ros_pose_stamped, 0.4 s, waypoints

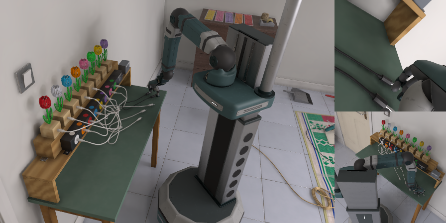R 107 -515 19, -4 0 -100, 11 -99 0, 22, tips 16 21 106, 17 72 108, 7 44 74. Base. Camera 877 855 1040, -44 -68 -59, -86 50 7
pose: {position: {x: 0.1065, y: -0.5149, z: 0.0187}, orientation: {x: -0.998, y: -0.057, z: 0.018, w: 0.000}}
gripper: {position: 0.0219}
thumb: {thumb_x: 0.0165, thumb_y: 0.0213, thumb_z: 0.1064}
index: {index_x: 0.0166, index_y: 0.0725, index_z: 0.1075}
middle: {middle_x: 0.0065, middle_y: 0.0439, middle_z: 0.0737}
base: {forward: 0.0000, left: 0.0000, turn_left: 0.000}

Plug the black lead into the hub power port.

pose: {position: {x: 0.1124, y: -0.5142, z: 0.0154}, orientation: {x: -0.998, y: -0.060, z: 0.019, w: -0.001}}
gripper: {position: 0.0145}
thumb: {thumb_x: 0.0175, thumb_y: 0.0263, thumb_z: 0.1064}
index: {index_x: 0.0176, index_y: 0.0675, index_z: 0.1075}
middle: {middle_x: 0.0065, middle_y: 0.0439, middle_z: 0.0738}
base: {forward: -0.0001, left: 0.0000, turn_left: -0.001}
